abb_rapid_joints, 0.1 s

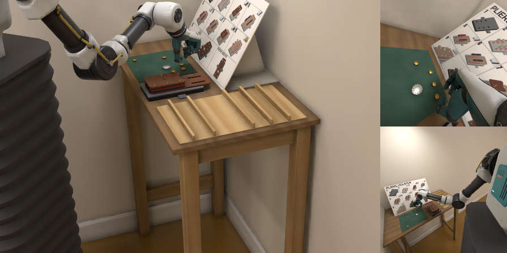R joints 25 10 79 8 -68 4, 577 -314 32, -1 1 -100, 100 -10 -1, 8, tips 18 30 107, 18 64 108, 6 43 74, -10 40 66, -21 39 60. Torso joints 438. Base. Camera -1103 -1148 851, 78 38 -50, 42 -91 -4
MoveAbsJ [24.9,10.3,79.2,7.5,-67.8,3.9], vmax, fine, tool0;
g_MoveTo 8.3;
Set_thumb [17.6,30.3,106.6];
Set_index [17.5,64.1,108.2];
Set_middle [6.3,43.2,73.8];
Set_ring [-10.1,40.3,65.9];
Set_little [-21.3,38.8,59.9];
Set_torso [437.5];
Set_base [0.0,0.0,0.0];

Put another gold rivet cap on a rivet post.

MoveAbsJ [24.5,9.7,77.2,6.2,-65.3,4.5], vmax, fine, tool0;
g_MoveTo 8.7;
Set_thumb [17.6,30.4,106.6];
Set_index [17.3,63.9,108.1];
Set_middle [6.2,43.3,74.1];
Set_ring [-10.1,40.3,65.4];
Set_little [-21.0,38.7,60.0];
Set_base [-0.1,-0.1,0.0];
